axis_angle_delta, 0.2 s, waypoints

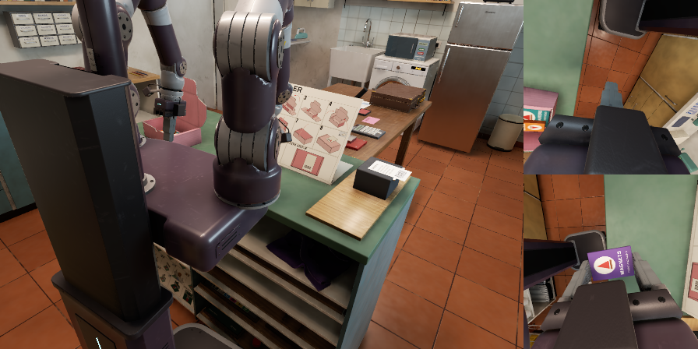R 325 -22 137, -1 37 -93, 100 1 -1, 74. L 292 261 131, -24 0 -97, -97 -1 24, 0. Base. Camera -386 -464 551, 76 42 -50, 50 -86 4

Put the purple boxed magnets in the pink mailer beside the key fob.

right position: 0.1 -0.1 0.0; gripper: 6.5
left position: 0.1 0.0 0.0; rotation: -0.90 0.42 -0.10 0.1
base: 0.2 4.2 -1.1
